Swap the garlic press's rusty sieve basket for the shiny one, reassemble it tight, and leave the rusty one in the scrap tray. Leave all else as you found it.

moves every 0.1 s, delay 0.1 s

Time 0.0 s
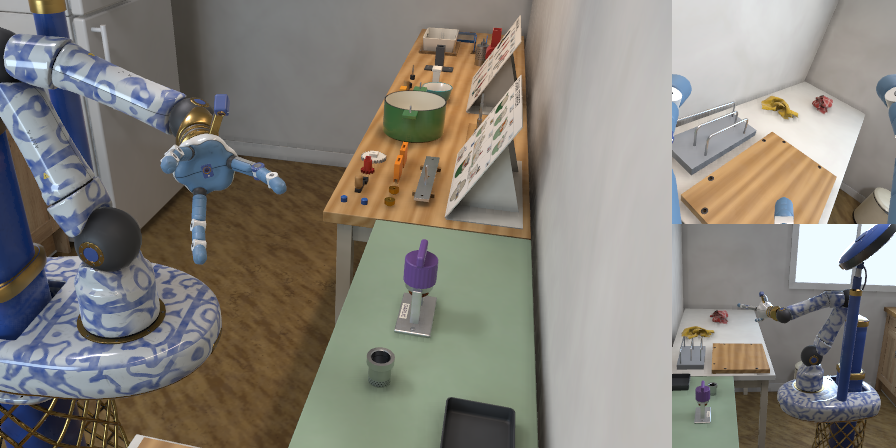C529 R464600434529507405405518473142t500418647i571541647m429541647e368574506

hold
R504501503506499495500t500506500i495497500m505497500
R511503507514497487500t500512500i490494500m510494500
R517506512525497476500t500511500i490494500m510494500
R522507515536499468500t500509499i491495499m509495499
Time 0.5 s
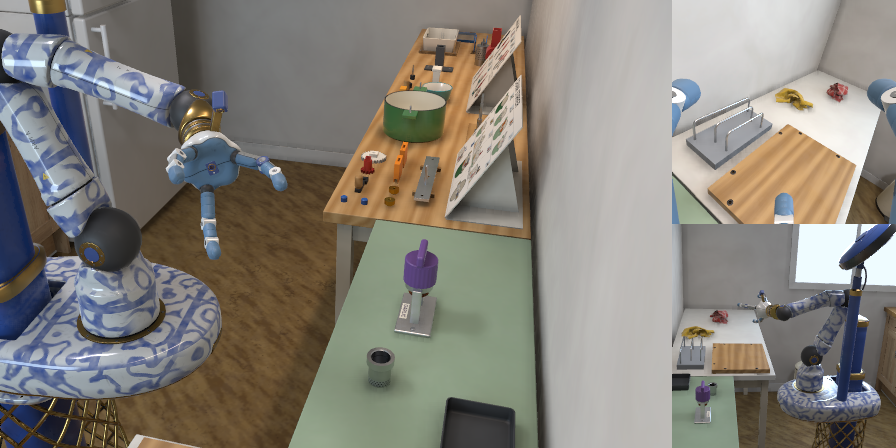C529 R467601436533516407409534474129t500427647i563536647m437536647e368574505

R527508519543502465500t500506500i491495500m509495500
R531509521546504466500t500505500i490495500m510495500
R536511524548507468500t500506500i490494500m510494500
R537512525548511472500t500507500i490494500m510494500
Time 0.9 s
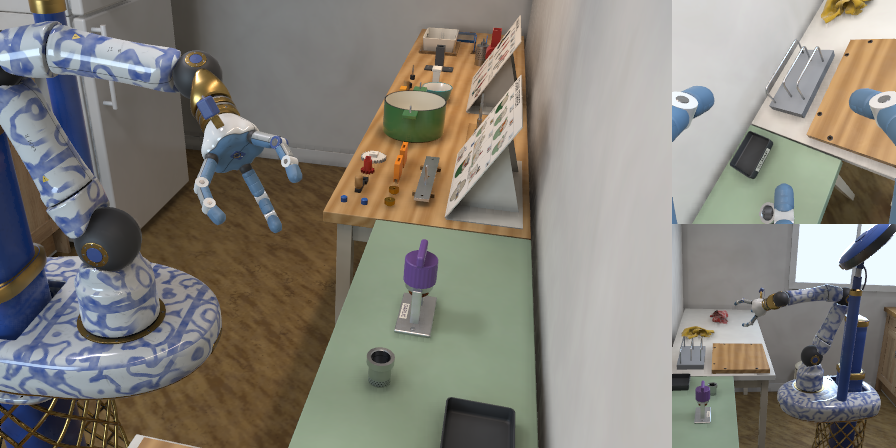C529 R479606445545550427438577515107t500435647i552530647m448530647e369573500

R540512528550515476500t500508500i496498500m504498500
R541513529550518479500t500508500i496498500m504498500
R543513530550523481500t500508500
R543513530549527484500t500501500i493496499m507496499
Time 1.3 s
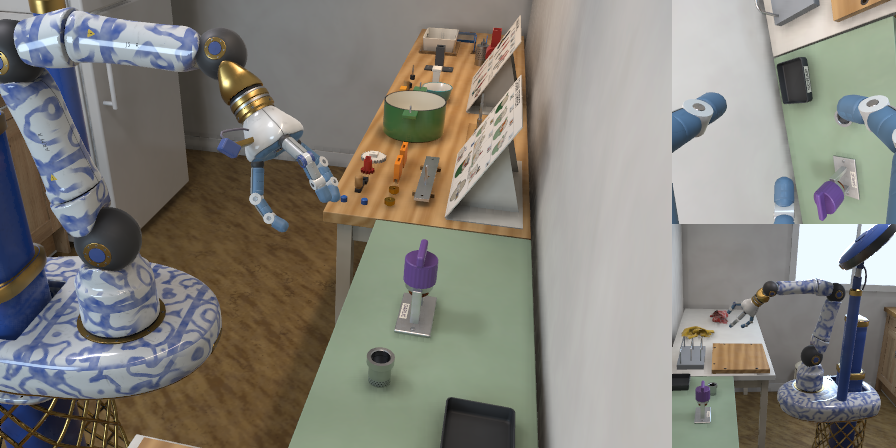C529 R496612458553575460476558578089t500445647i545526647m455526647e380569495

R543513530547530488500t500512499i479487496m522487496
R542512530545534491500t500501500i501500500m499500500
R542512529543538493500t500501500i506503501m494503501
R539513528541540494500
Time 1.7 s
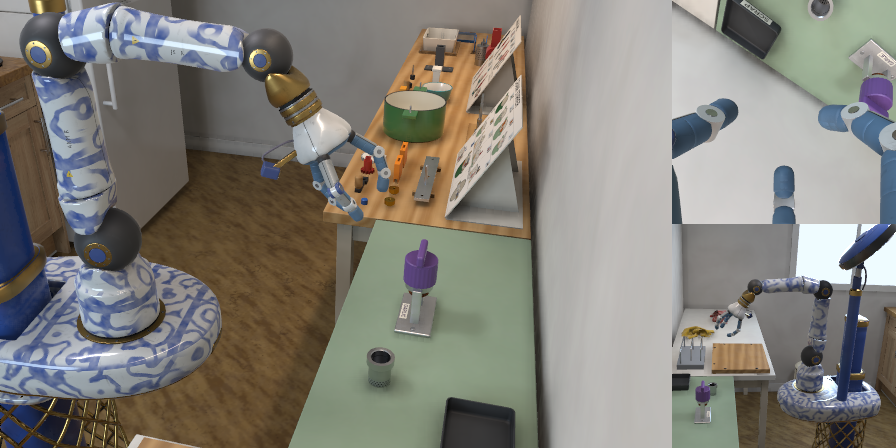C529 R514617472555583488525497597070t500452647i536520646m465520646e397566494

R536512526540542495500m495503500
R534512524538543497500
R531511521536544498500
R528511520536545499500
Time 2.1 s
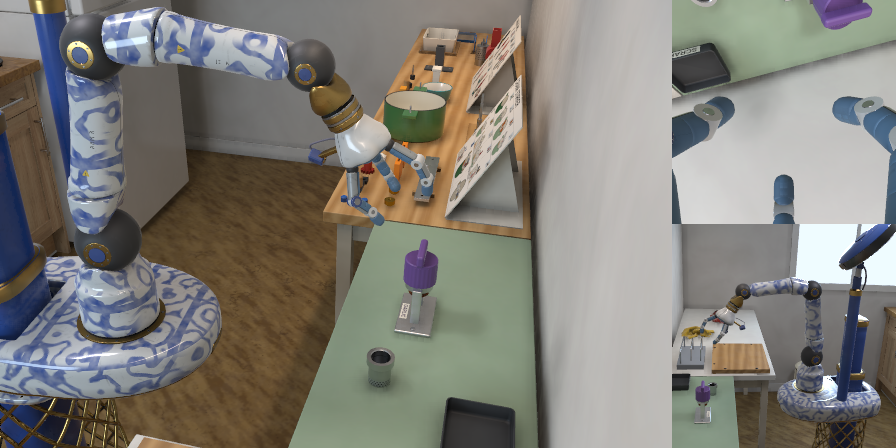C529 R529621483555583501572452550083t500450647i543525647m457525647e412566493

R524510517537545500500
R521510515536545501500
R518509514535546503500
R514509513533546504500
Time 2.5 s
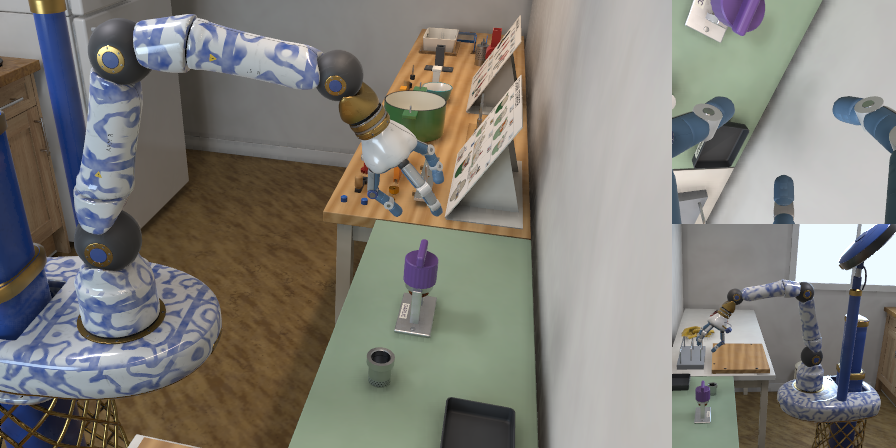C529 R539625490556583506580448469083t500450647i543525647m457525647e422567493

R511509513532546507500
R509510513530545510500
R507511513528547513500
R504512514526548516500
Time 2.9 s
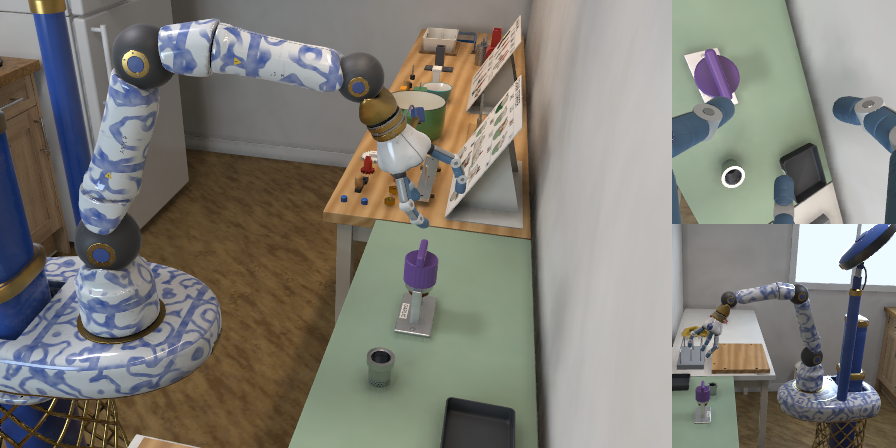C529 R543629496549587508541485410083t500450647i543525647m457525647e430569495

R501514515522549520500
R500517515518550523500
R500519516513551523500
R500520516508552522500
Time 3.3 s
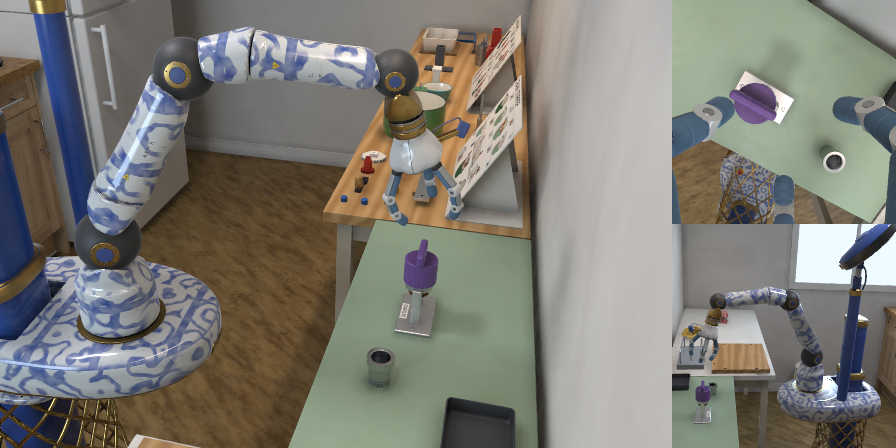C529 R543636502526596506470514406083t500450647i543525647m456525647e443575500

R500519516503546519500
R500518515499537516500
R499512511498524510500
hold
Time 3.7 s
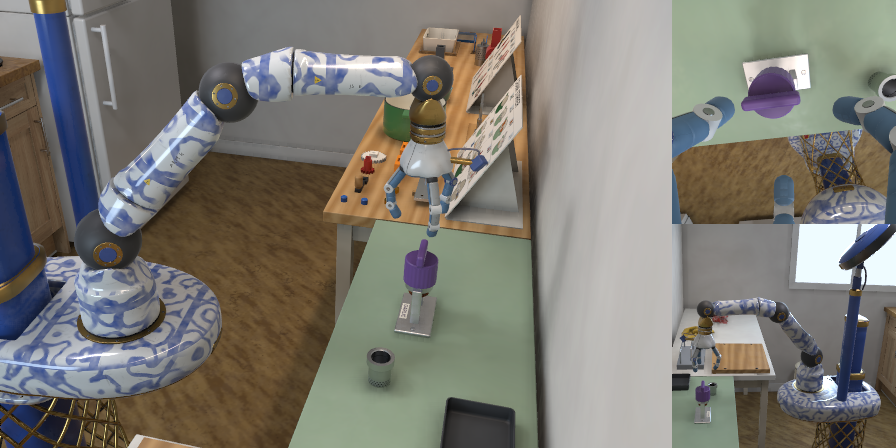C529 R542644508502600500419501441083t500450647i543525647m456525647e459587507

R499501500500502501500
R500500499
hold
hold
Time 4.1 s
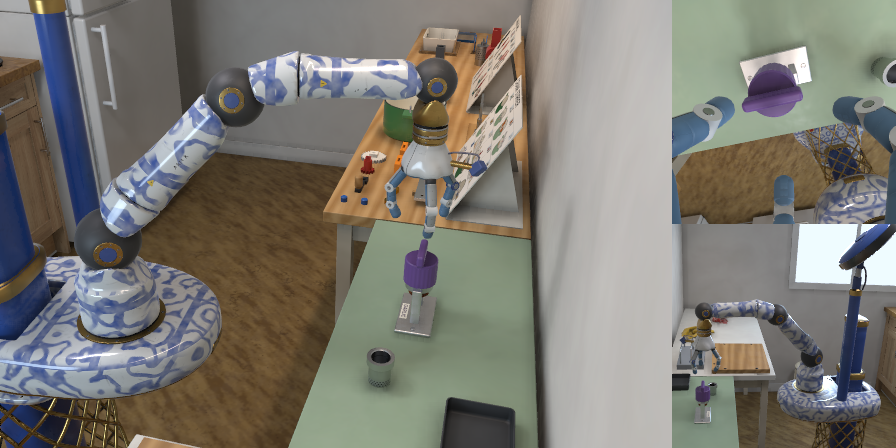C529 R542644509500600500416500445083t500450647i543525647m456525647e461589508

R502507502
R505519506
R506532509
R505540508
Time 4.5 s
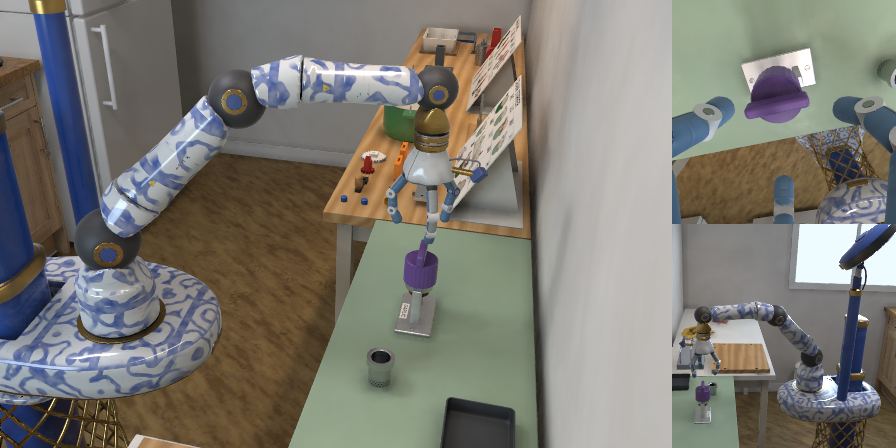C529 R543650511500600500417500445083t500450647i543525647m456525647e462590508

R503541505
R502537502t500501500i499500500m501500500
R501531500t500506500i495497500m505497500
R500527500t500512500i490494500m510494500
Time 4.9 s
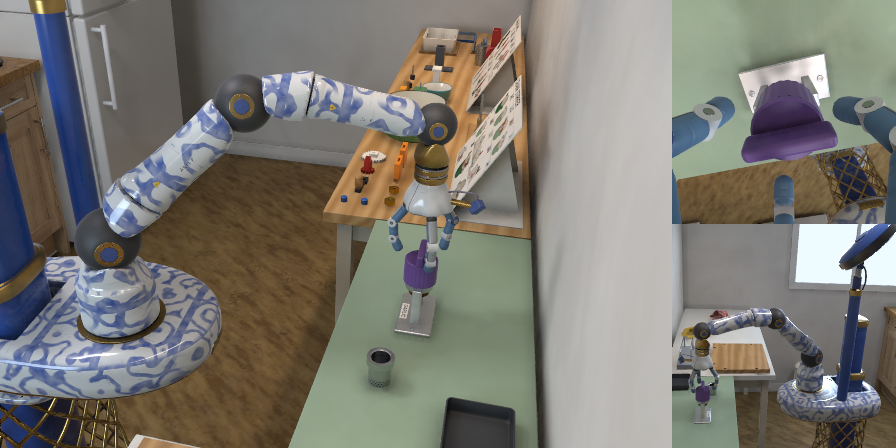C529 R545666512499600500416499445083t500451647i543525647m457525647e464592511

R499518500t500512500i490494500m510494500
R500508500t500511500i490494500m510494500
R500501500t500504499i494497499m506497499
Rt500512496i482489494m517490494
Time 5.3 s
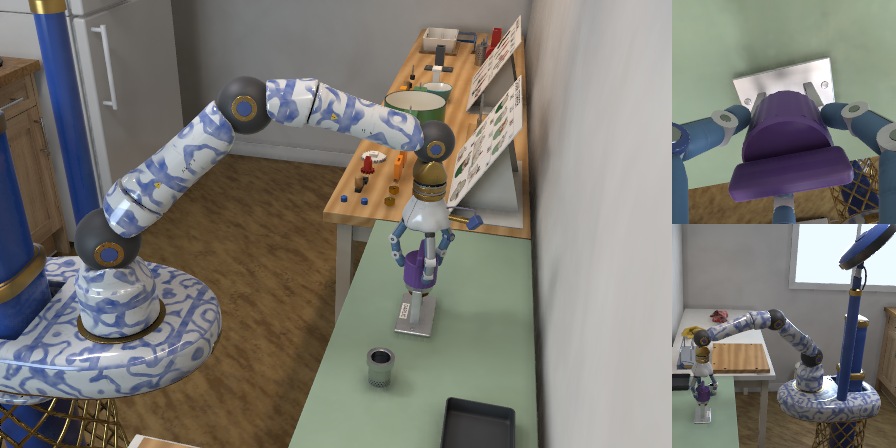C529 R544672512500600500416500445059t500464647i534519647m466519647e465594511

Rt500520492i471483487m529484488
Rt500529487i461478478m538478479
hold
Rt500527488
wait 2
R500499500500489500500
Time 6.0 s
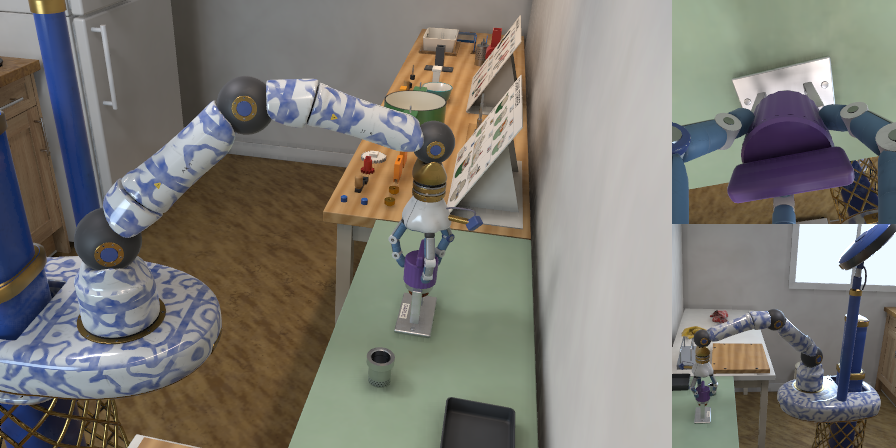C529 R544673512499600500417499445055t500467645i533519646m468518646e465594511

R500499500500476500500
R500499500500462500500i463476479m538481480
R500499501500451500500i465476479m540484479
R500499500500446500500
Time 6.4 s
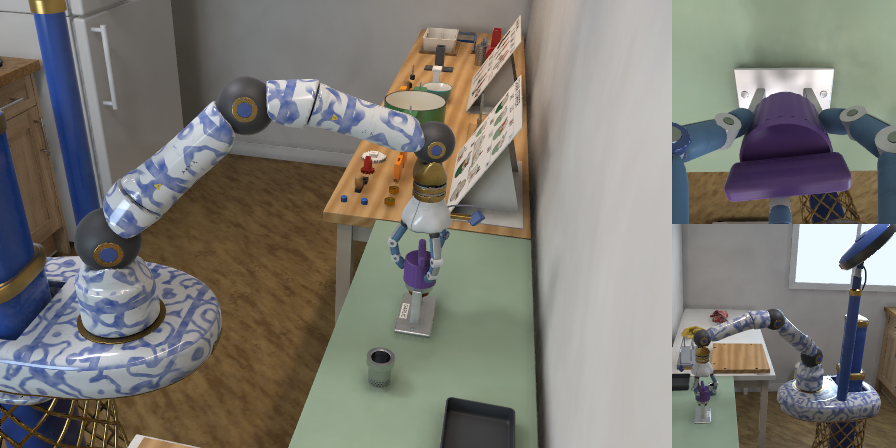C529 R544673512500600500437499422055t500467645i530520646m465515646e465593510

R500499500500444500500
R501499499500444500500
R501499499499445500500
R502499499499445500500i465476479m540483479
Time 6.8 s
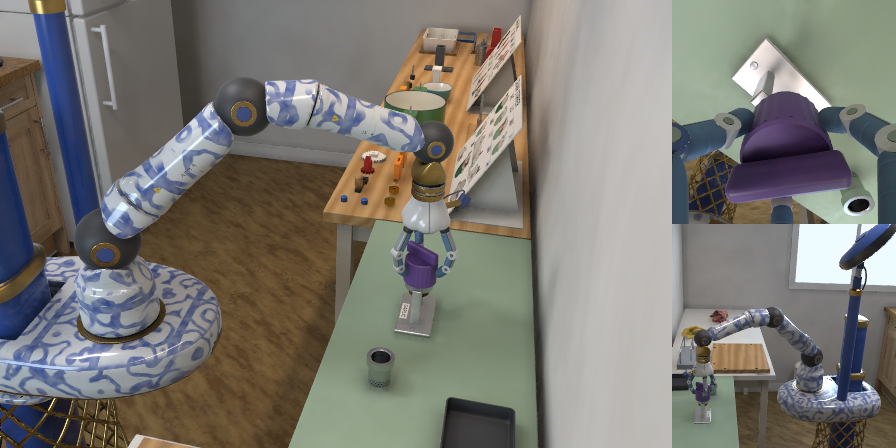C529 R544672513500600500512500401055t500467645i531519646m466517646e465592505

R502499499500445500500
R502499499500446500500
R503499499499445500500
R503499499499444500500
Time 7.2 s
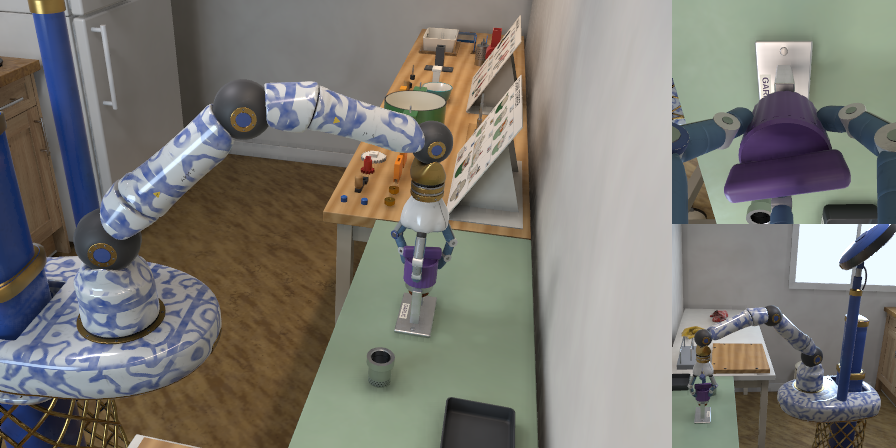C529 R544672512500600500579500438055t500466645i531518646m467516646e465592501

R503499499499445500500i465477480m540485479
R503499500499445500500
R503499500500445500500
R502499500500445500500
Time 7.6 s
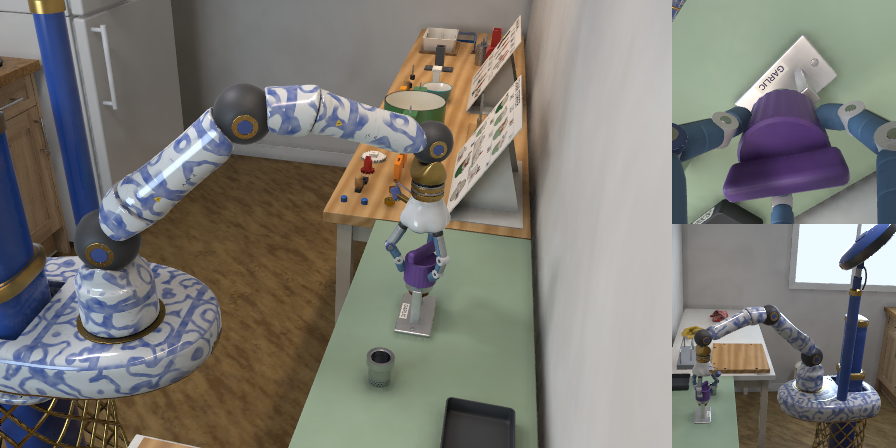C529 R544672512500600500599500514055t500465645i532516646m468516646e466592497

R502499501499445500500i463480480m537485480
R502499501499445500500
R502499501499444500500
R501500501500445499500m535483481
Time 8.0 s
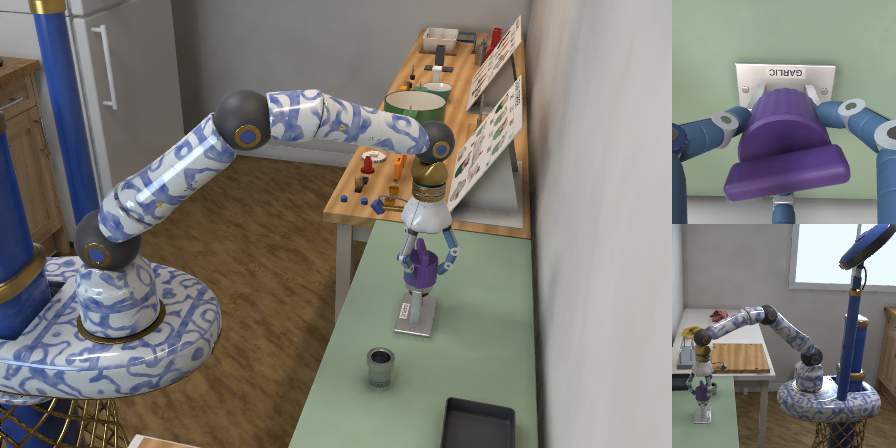C529 R544672512499600500559501580055t500465645i534516646m470517646e467593493

R501500501500445499500
R501499501499445500500
R501500501499444500500i461481479
R500500500500445500500
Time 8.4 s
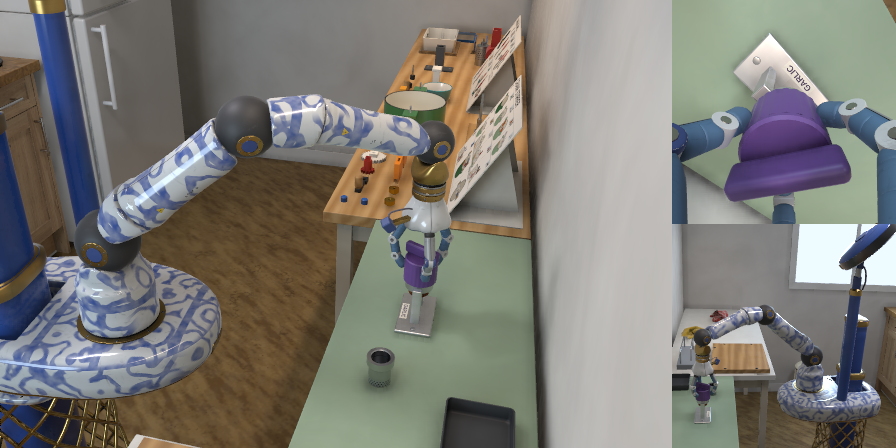C529 R544672512499600500483500599055t500465645i534516646m470517646e468595489

R500500500500445500500t500522492i469485486m528486487
R500500500500445500500t500508498i489494497m510495497
R500500500500449499500t500499500i501499500m501500500
R500500500500467499500t500498500i501499500m500501500
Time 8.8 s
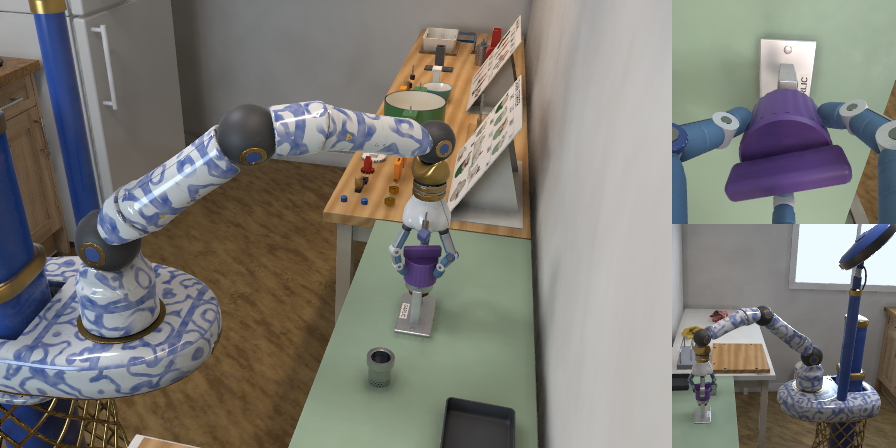C529 R544672512499600500418499557056t500465645i534517646m469518646e469597485

Rt500498500i501500500m500501500
R500500499500498500500t500498500i501500500m499501500
Rt500497500i503501500m498501500
R500500500m498501500
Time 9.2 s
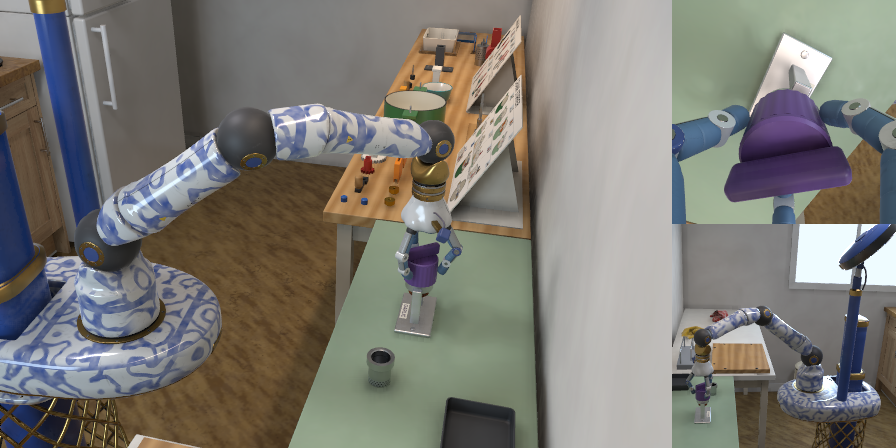C529 R544672512500600500405500531061t500462645i536518646m467519646e469597483

R500500500500502500500m499501500
R500500500500511500500i501500500m499501500
R500499500500523500500t500499500i500502500m498501500
R500499500500539500500t500498501
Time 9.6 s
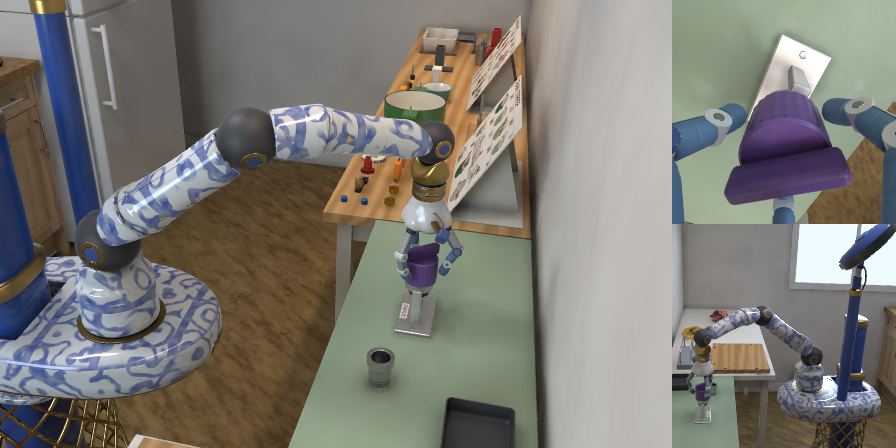C529 R544672512500600500407500536065t500460645i538518646m465520646e469597483

R500499500500551500500t500498501i499502500
R500500500500556499500i499502501m499501501
R500500500500557499500e498496507
R500499500501557500500
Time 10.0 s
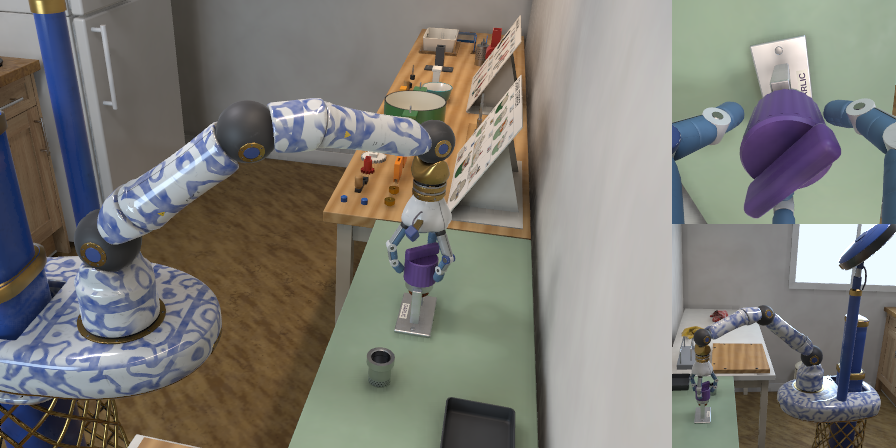C529 R544672512500600500449500586068t500458646i537521646m463521646e468595487

R500499500501557500500
R500499501500558500500
R499499500500558500500
R500500500501557499500
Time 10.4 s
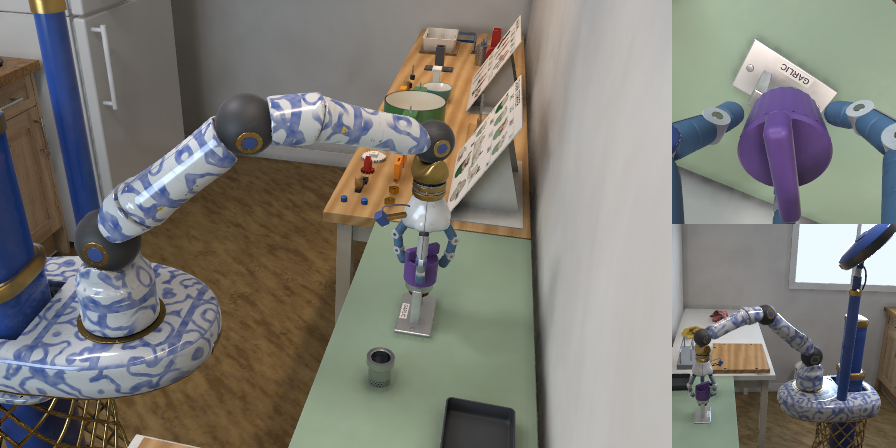C529 R544671512500600500530500595069t500458646i537522647m463522647e467594491

R500500500501556499500
R500499500500558500500
R500499500500558500500
R500500500500557499500
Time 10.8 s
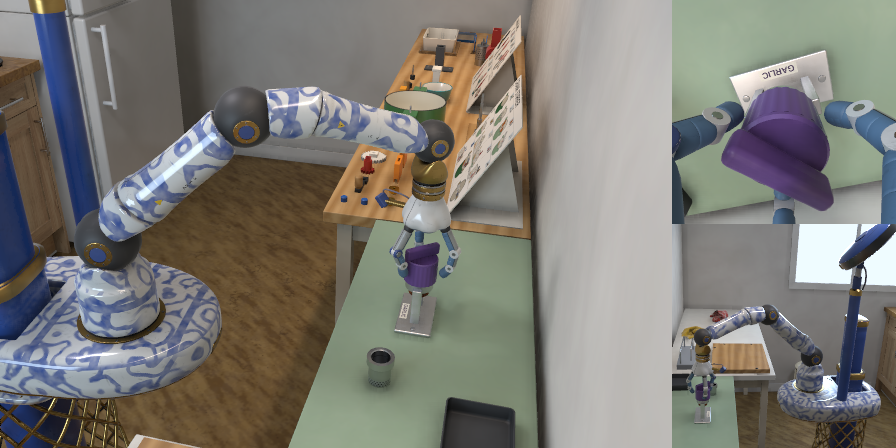C529 R544671512500600500591500542069t500458646i537522647m463522647e466593495

R500500500501557499500
R500499500501557499500
R500499500501557500500
R500500500500557500500
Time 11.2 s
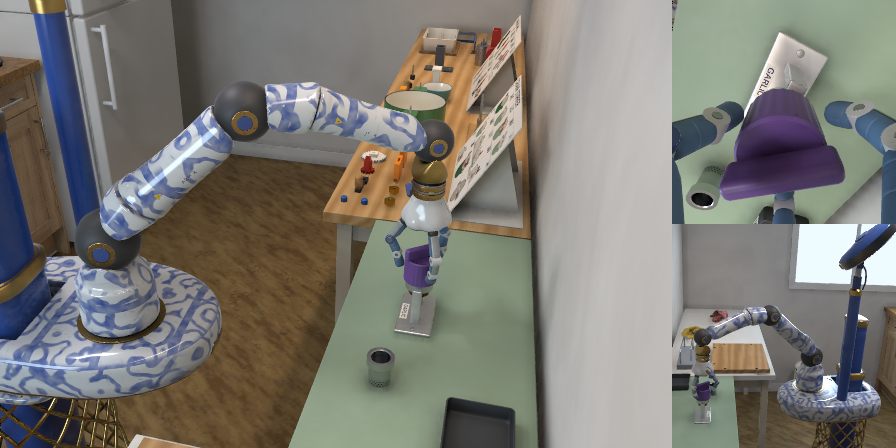C529 R544671512500600500592500461069t500458646i537522647m463522647e465592500

R500500500500558500500
R499500500500557499500
R499499500500557499500
R500499500501557499500
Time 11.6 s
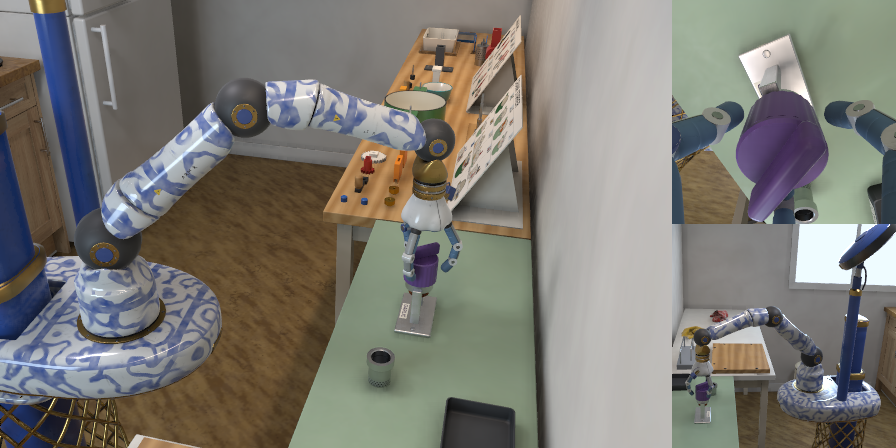C529 R544671512500600500533500406069t500458646i537522647m463522647e465592505

R500500500501557499500
R500500499500558500500
R500499500500555500500
R500499501500542500500
